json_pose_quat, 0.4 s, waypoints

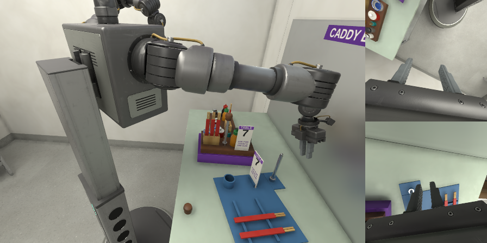R 546 -561 1017, -6 -27 -96, -47 -84 26, 18. L 409 239 1284, 0 0 -100, -86 51 0, 60. Base. Camera -210 -611 1507, 59 62 -51, 73 -69 0
{"right": {"position": [0.546, -0.561, 1.017], "rotation": [0.138, 0.960, -0.244, 0.004], "gripper": 0.018}, "left": {"position": [0.409, 0.239, 1.284], "rotation": [0.001, 0.497, -0.868, 0.001], "gripper": 0.060}, "base": [0.000, 0.000, 0.000]}

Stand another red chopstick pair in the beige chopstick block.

{"right": {"position": [0.398, -0.594, 1.022], "rotation": [-0.001, 0.945, -0.288, -0.158]}, "left": {"position": [0.408, 0.239, 1.284]}}
